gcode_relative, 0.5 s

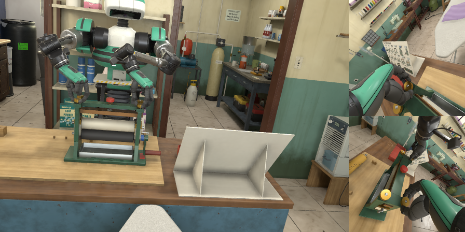R 609 -129 278, 1 -1 -100, 20 98 -1, 19, tips 15 30 124, 24 65 125, 6 63 125, -10 40 61, -21 40 55. L 607 121 278, 0 0 -100, -51 -86 0, 20, tips 15 -29 124, 24 -63 125, 6 -64 124, -10 -40 62, -21 -40 55. Base. Camera 1789 89 630, -94 14 -31, 11 99 12

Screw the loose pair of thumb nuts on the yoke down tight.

T1 G91 G1 X-0.3 Y-0.1 Z0.2 A0.5 B-0.1 C-20.8 S5.1
T1 M100 (thumb) -0.5 -6.8 2.7
T1 M100 (index) 0.0 4.1 1.1
T1 M100 (middle) 0.0 3.7 1.5
T1 M100 (ring) 0.1 0.9 -3.0
T1 M100 (little) -0.5 0.7 -2.8
T2 G91 G1 X0.6 Y-0.3 Z0.0 A0.0 B0.0 C-20.8 S4.6
T2 M100 (ring) 0.1 -0.9 -3.0
T2 M100 (little) -0.9 -1.1 -3.5
